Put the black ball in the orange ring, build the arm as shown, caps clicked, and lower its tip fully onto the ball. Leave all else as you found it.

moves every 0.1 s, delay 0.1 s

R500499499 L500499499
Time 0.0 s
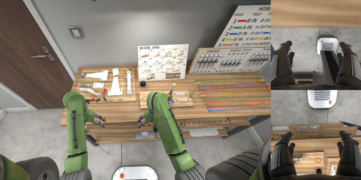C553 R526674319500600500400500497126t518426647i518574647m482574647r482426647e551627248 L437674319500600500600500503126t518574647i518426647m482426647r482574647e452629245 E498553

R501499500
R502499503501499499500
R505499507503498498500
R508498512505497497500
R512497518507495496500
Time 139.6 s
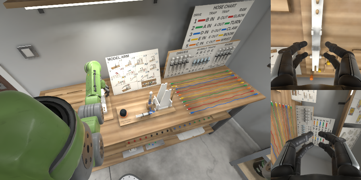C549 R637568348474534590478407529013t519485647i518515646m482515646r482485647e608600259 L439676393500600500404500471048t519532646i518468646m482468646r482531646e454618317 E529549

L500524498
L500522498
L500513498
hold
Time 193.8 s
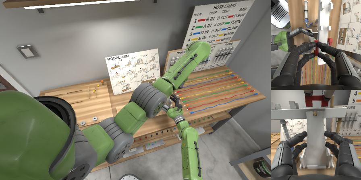C549 R552657372471500596596500529044t519470646i518530646m482535646r482465646e555644236 L554629373479597514473481594000t519508644i518493643m482492645r482513646e513585311 E529549

L498497494511501499500
L498498495509501499500m500540472r500456469
L498498497507500500500
L498499497505500500500t500472480i500537470m500539473r500457470
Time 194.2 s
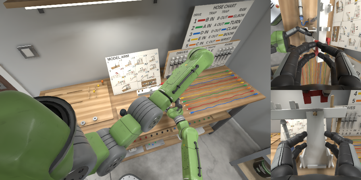C549 R553657372471500596596500529044t519470646i518530646m482535646r482465646e555644237 L554628372482594530474466590000t519508644i518493643m482492645r482513646e510594304 E529549

L499499498
hold
hold
hold
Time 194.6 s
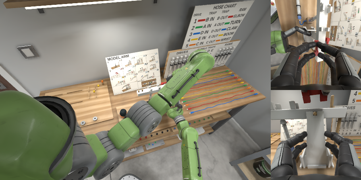C549 R553657372471500596596500529044t519470646i518530646m482535646r482465646e555644237 L553628371482592534474462589000t519508644i518493643m482492645r482513646e509596303 E529549

hold
L500504499501500500500
L499509498502501499500
L499512498502501498500
L499510499
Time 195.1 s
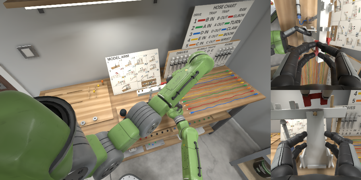C549 R553657372471500596596500529044t519470646i518530646m482535646r482465646e555644237 L553630371482592535474461588000t519508644i518493643m482492645r482513646e509598302 E529549

L499506499501500499500i500538469r500457471
hold
Lt500471479i500539468r500456470
hold
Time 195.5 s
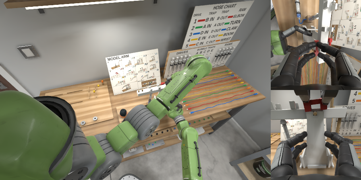C549 R553657372471500596596500529044t519470646i518530646m482535646r482465646e555644238 L554632371484591537474459587000t519508644i518493643m482492645r482513646e508601301 E529549

hold
L499502500
L499500499
L498498499
L498498501
